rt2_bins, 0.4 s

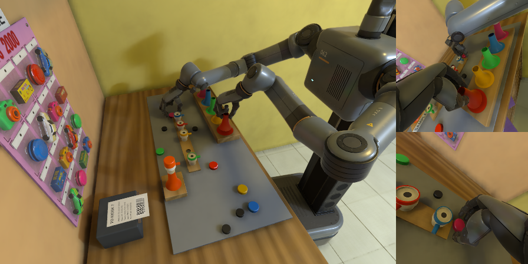R 709 -241 31, 0 -1 -100, 100 0 0, 41, tips 17 18 124, 26 76 124, 6 75 124, -13 40 67. L 491 -55 118, 1 -2 -100, -86 50 -1, 17, tips 16 -29 123, 25 -64 125, 6 -62 125, -14 -43 56. Base. Camera 702 615 626, -10 -75 -65, -99 16 -3

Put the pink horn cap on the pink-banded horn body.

0 128 128 123 128 128 128 147 128 128 128 128 128 128 128 128 128 128 128 128 127 128 115 128 128 128 250 128 128 128 128 128 128 128 128 128 128 128 128 128 128 128
